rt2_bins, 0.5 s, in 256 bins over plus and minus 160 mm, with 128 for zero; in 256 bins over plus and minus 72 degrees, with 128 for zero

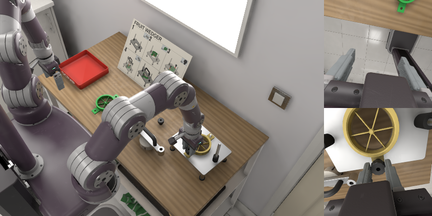R 474 -205 1017, 0 0 -100, -7 -100 0, 30. L 239 399 1155, 0 1 -100, 0 -100 -1, 94. Base. Camera -82 -601 2129, 44 45 -78, 71 -70 0

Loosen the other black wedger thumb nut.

0 128 128 128 128 128 229 255 128 128 128 128 128 128 0 128 128 128
